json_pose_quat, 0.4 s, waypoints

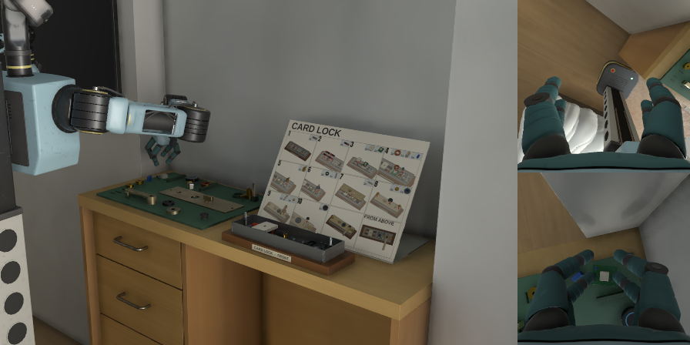R 561 -7 75, 17 47 -87, 94 -34 0, 26, tips 19 -21 131, 19 21 131, -19 21 131, -19 -21 131. L 299 302 256, 0 0 -100, 39 -92 0, 112, tips 19 66 131, 19 -66 131, -19 -66 131, -19 66 131. Base. Camera -998 -1408 613, 81 52 -27, 54 -84 0
{"right": {"position": [0.561, -0.007, 0.075], "rotation": [0.147, -0.790, -0.557, -0.211], "gripper": 0.026, "thumb": [0.019, -0.021, 0.131], "index": [0.019, 0.021, 0.131], "middle": [-0.019, 0.021, 0.131], "ring": [-0.019, -0.021, 0.131]}, "left": {"position": [0.299, 0.302, 0.256], "rotation": [0.000, 0.980, 0.198, 0.001], "gripper": 0.112, "thumb": [0.019, 0.066, 0.131], "index": [0.019, -0.066, 0.131], "middle": [-0.019, -0.066, 0.131], "ring": [-0.019, 0.066, 0.131]}, "base": [0.000, 0.000, 0.000]}

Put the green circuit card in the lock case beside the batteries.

{"right": {"position": [0.560, -0.014, 0.035], "rotation": [0.142, -0.811, -0.524, -0.220], "ring": [-0.019, -0.022, 0.131]}, "left": {"rotation": [-0.001, 0.980, 0.198, 0.001]}}
